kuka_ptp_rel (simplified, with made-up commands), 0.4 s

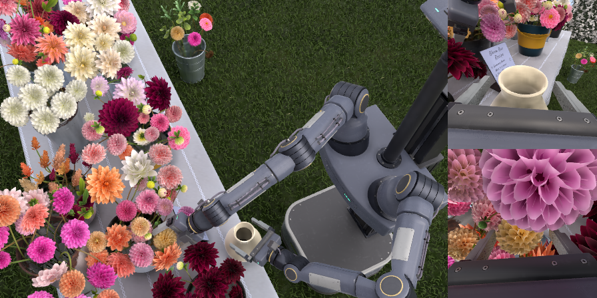R joints -28 89 -53 30 3 31 157, 828 -44 217, 75 -16 -64, -48 52 -70, 92. L joints 39 74 41 93 55 23 30, 577 30 171, 42 -87 -25, -90 -44 0, 110. Torso joints 593. Camera 841 488 1608, -20 -48 -86, -91 41 -1

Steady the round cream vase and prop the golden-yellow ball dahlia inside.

R: PTP_REL {A1 3.03, A2 2.14, A3 0.24, A4 -6.34, A5 0.01, A6 2.67, A7 -0.58}
R: GRIP(86.0)
L: PTP_REL {A1 -0.78, A2 0.91, A3 0.17, A4 -0.85, A5 0.15, A6 -0.50, A7 -0.19}
